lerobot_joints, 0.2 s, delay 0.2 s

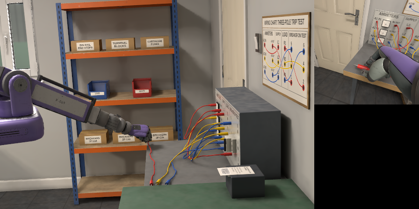R joints -19 62 30 -85 -13 126, 665 187 830, 44 37 -82, 87 -39 29, 0, tips 16 38 122, 16 61 122, 7 33 74, -8 28 67, -17 31 59. Torso joints 697. Base. Camera 26 -1797 1391, 33 93 -18, 94 -34 -5
{"j1.pos": -18.6, "j2.pos": 61.8, "j3.pos": 30.0, "j4.pos": -85.1, "j5.pos": -13.1, "j6.pos": 126.5, "grip.pos": 0, "thumb_x.pos": 16.0, "thumb_y.pos": 38.2, "thumb_z.pos": 121.7, "index_x.pos": 16.2, "index_y.pos": 60.9, "index_z.pos": 122.0, "middle_x.pos": 6.8, "middle_y.pos": 32.7, "middle_z.pos": 74.2, "ring_x.pos": -8.0, "ring_y.pos": 28.2, "ring_z.pos": 67.4, "little_x.pos": -16.8, "little_y.pos": 30.6, "little_z.pos": 58.9, "t1.pos": 696.6, "forward.pos": 0.0, "left.pos": 0.0, "turn_left.pos": 0.0}

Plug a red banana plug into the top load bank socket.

{"j1.pos": -15.2, "j2.pos": 69.0, "j3.pos": 7.5, "j4.pos": -58.6, "j5.pos": -24.1, "j6.pos": 109.3, "grip.pos": 0, "thumb_x.pos": 17.3, "thumb_y.pos": 47.5, "thumb_z.pos": 118.1, "index_x.pos": 17.3, "index_y.pos": 54.0, "index_z.pos": 120.1, "middle_x.pos": 6.8, "middle_y.pos": 32.1, "middle_z.pos": 71.5, "ring_x.pos": -8.1, "ring_y.pos": 28.6, "ring_z.pos": 64.5, "little_x.pos": -16.7, "little_y.pos": 30.6, "little_z.pos": 59.0, "t1.pos": 696.7, "forward.pos": 0.0, "left.pos": 0.0, "turn_left.pos": 0.0}
